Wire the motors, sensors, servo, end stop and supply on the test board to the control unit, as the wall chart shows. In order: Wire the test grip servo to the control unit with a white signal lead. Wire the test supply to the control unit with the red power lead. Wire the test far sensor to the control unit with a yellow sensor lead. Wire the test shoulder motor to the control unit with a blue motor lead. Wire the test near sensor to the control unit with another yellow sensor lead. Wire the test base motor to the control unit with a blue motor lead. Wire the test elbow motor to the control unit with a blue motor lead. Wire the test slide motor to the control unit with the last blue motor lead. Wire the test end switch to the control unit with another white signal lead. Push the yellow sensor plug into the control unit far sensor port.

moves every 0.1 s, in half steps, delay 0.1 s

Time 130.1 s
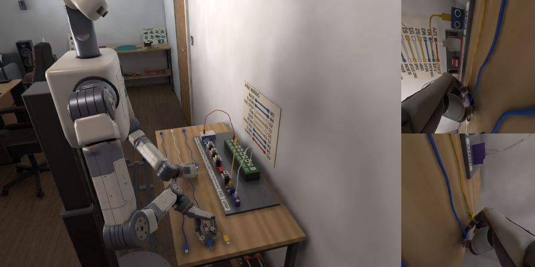C528 R500706423519571432597497524006t513532625i515562626m506543574r490540566l479539560e445638377 L478706523489570570402503482007t513469624i515438626m506456574r490460566l479461559e407645543

Rt502505499i501494499 Lt501500500i500502500
Rt502514496i502486495m500500497r500500498l500500498 Lt502491497i502510496m500500499r500500499l500500499
Rt503522491i504478490r500500497 Lt503482494i503518493m500500497r500500497l500500497
Rt504524490i505477489m500500497r500500497l501500497 Lt503476491i504523490
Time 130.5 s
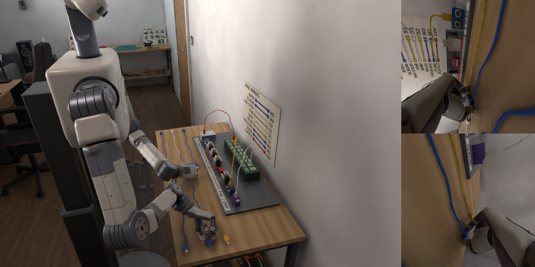C528 R500706423519571432597497524004t514533625i515560626m506544573r490540565l479539559e445638377 L478706523489570570402503482005t514468624i516440625m506456574r490460565l479461559e407645543

Rt504525490i505476489m500500497r500500497 Lm500500497r500500497l501499497
Ri505476490m500500497r500500497l501501498 Lm500500497r500500497
Rt503517494i503483494m500500497r500500497l500500498 Lt505478492m500500497l501499498
Rt502511497i502489497m500500497r500500497l500500498 Lm500500497r500500497l500500498
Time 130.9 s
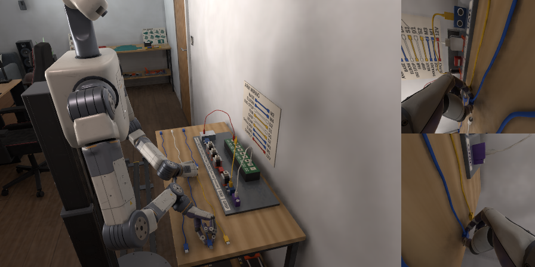C528 R500706423519571432597497524003t514534624i516560625m507544569r490540561l479540556e445638377 L478705523490570571402505482001t510465623i523443625m506456570r490460561l479460555e407645544

Rt502513496i502488496m500500497r500500497l500500498
Rt503516495i503485495m500500497l500501498 Lm500500497r500499497l500500498
Rt503519494i503483494m500500497r500501498l500501498
Rt503521493i503481493l500501498 Lm500500497l500499498
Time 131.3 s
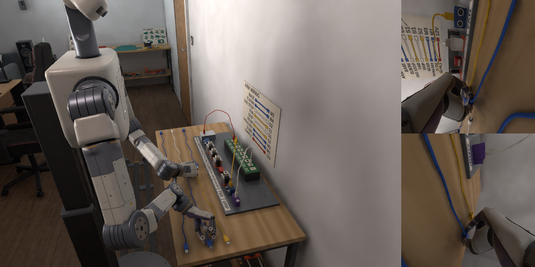C528 R500706423519571432597497524004t514533624i516560625m507544565r490540558l479540553e445638377 L478705523490570571402505482000t509465623i523443625m506456566r490459558l479460553e407645544

Rt503523491i503478491m500501498 Lr499499499
Rt504525490i505476490r499501499l500501499
R503500499 Lm500499498r500499499l500499499
R502492501r500501499 L496502492
R501480504t503521493i504479492r500501499 L495490488
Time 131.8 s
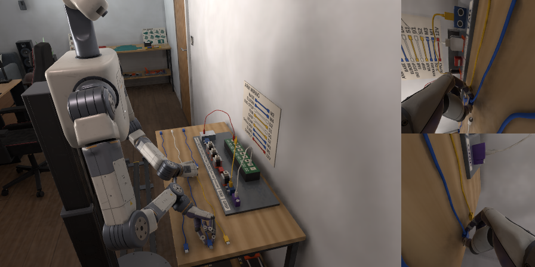C528 R500706423519571432597497524003t514534624i515560625m507545563r490542557l478542551e445638377 L478705523490570571402505482000t509465623i523443625m506456563r490458556l478459551e407645544

R498460512t502514496i502486496 L498468485497500501500
R498444518503502497500t502511497i502489497r500501499 L504446487497498497500t508484495i494516493r499499500
R502438521511510493500i502488496 L510438495491490489500t508492498i493510496
R507442525521516488500e503500503 L511442504487482481500t509494499i496509497e499498510
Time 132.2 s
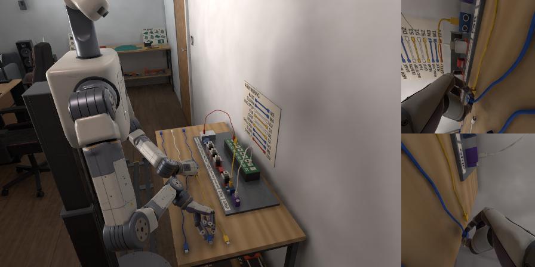C528 R500699425519571432597496523004t514534624i515560626m507545563r490542556l478542551e445638376 L478699521490571570402504481000t508464623i522443625m506455562r490457556l478458551e406645544

R511454524526520485500 L513454512482478476500t507491498
R514466521526522483500 L516464517483478474500t502489497
R511472520528524484500 L515472519483476474500t499489496
R511472520528524484500 L513472519481476473500
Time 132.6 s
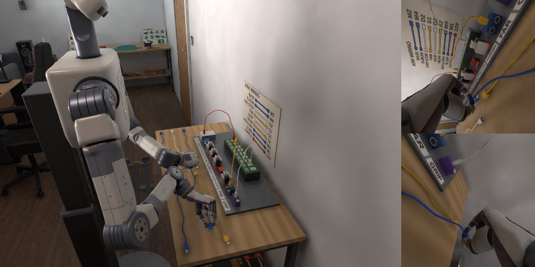C528 R502690430518579442598485509004t514533625i516560626m507545563r490543556l478542551e445638377 L481690522492579560407516468005t513468624i517441625m506455562r490457556l478458551e405645546

R511474520528524484500 L511474518481476473500
R513474519527524481500 L513474519482478471500t501490498i501511496
R511474518527524481500 L513474519484478472500
R511474520526522483500 L513472519483476474500
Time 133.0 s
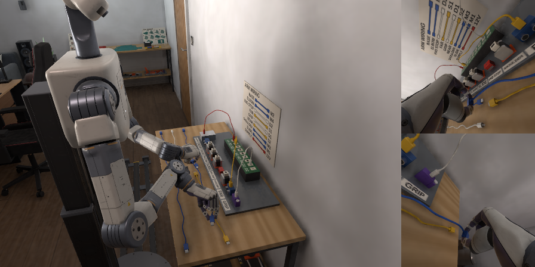C528 R504685434519587455596473489004t514533625i516560626m507545563r490543556l478542551e443640380 L484685525499587549417527450004t510467623i517441625m506455562r490457556l478458551e402644546

R511474518528522484500 L511472518481476473500
R511474518528522484500 L511474518481476473500
R511478518528524484500e494508519 L511478518483478474500
R511482520528524484500 L512482516483478474500
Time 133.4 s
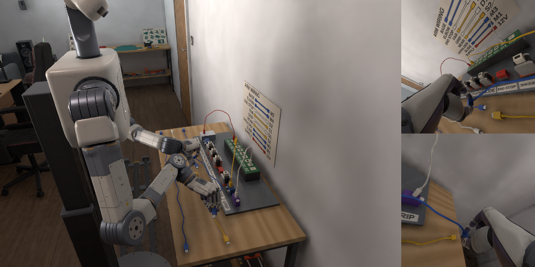C528 R506680438524592470589467468004t514533625i516560626m507545563r490543556l478542551e440642384 L486680529509592538433534434004t509468624i517442625m506455562r490457556l478458551e400644546

R511486520527524481500 L512486514482476471500e492500498
R507490519527522481500 L510490514482476471500
R507494519528522484500 L509494511481476473500
R507496519528524484500 L509496511481476473500
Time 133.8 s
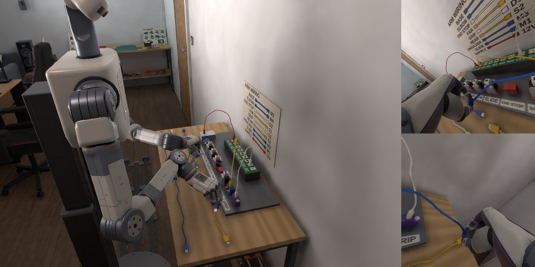C528 R509677443531594483578465448004t514533625i516560626m507545563r490543556l478542551e438644388 L489677531522593529451536420004t509468624i517442625m506455562r490457556l478458551e398645545

R506496521528524484500 L510496509481478473500
R506496521529524482500 L509496511481478473500
R506496521527522481500 L509496511481476473500
R506498521528522484500 L510496509481476473500
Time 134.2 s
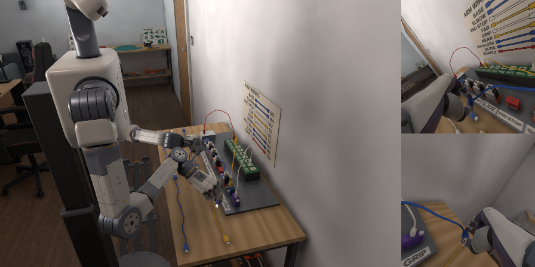C528 R510676447540592496564469430004t514533625i516560626m507545563r490543556l478542551e434646394 L492676533535591521471532410004t508468624i517442625m506455562r490457556l478458551e395645542

R507496519528522484500 L510498509483476474500
R507496519528524484500e492506527 L510498509484478472500
R506498521528524484500 L510498509482476471500
R508498521528524484500 L509498511481476473500
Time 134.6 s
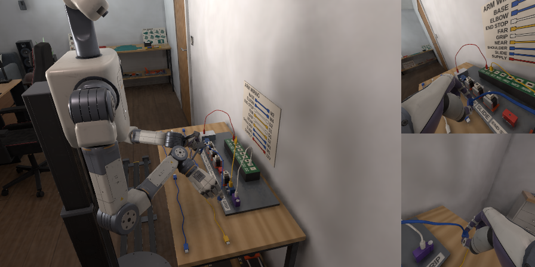C528 R512675452550586506549477416004t514533625i516560626m507545563r490543556l478542551e431647400 L494675535548586517492524403004t508468624i517442625m506455562r490457556l478458551e394646538

R506498523528522484500 L510498509481478473500e499502489
R506498521526522483500 L510496509481478473500e505500504
R505498518524522482500 L510496507482478476500e511498512
R505498518523520486500 L508498507486480479500e509500505
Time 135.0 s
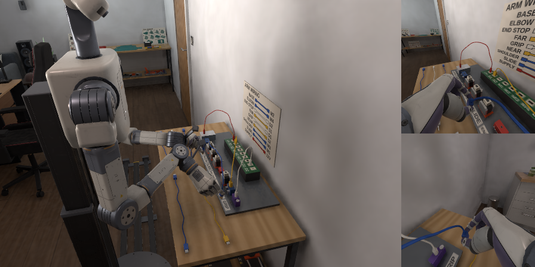C528 R514674456561578513533490406004t514533625i516560626m507545563r490543556l478542551e429648406 L496674537562577515510510401004t508468624i517442625m506455562r490457556l478458551e393646536

R504498514518514491500 L505500506490486484500
R502498507510508495500 L503500503493492489500
R501500503
hold
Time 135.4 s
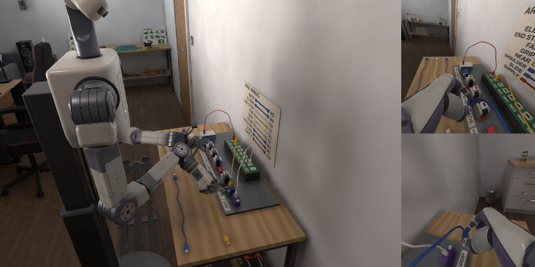C528 R515674459568571515522500403004t514533625i516560626m507545563r490543556l478542551e428648410 L498674538569571516522501402004t508468624i517442625m506455562r490457556l478458551e394646536

hold
hold
B500501500
B500509500
R500500500501500498500 B500523500
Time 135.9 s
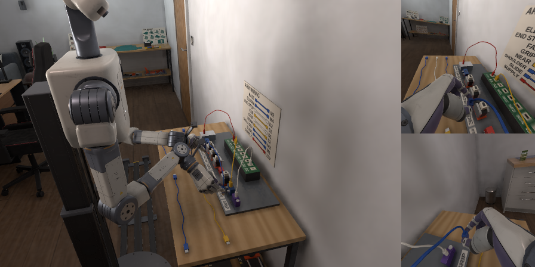C528 R515674459569571515522500402004t514533625i516560626m507545563r490543556l478542551e428648411 L498674538569571515522500402004t508468624i517442625m506455562r490457556l478458551e394646536

B500537500
R496498511 B500548500
B500555500
B500558500
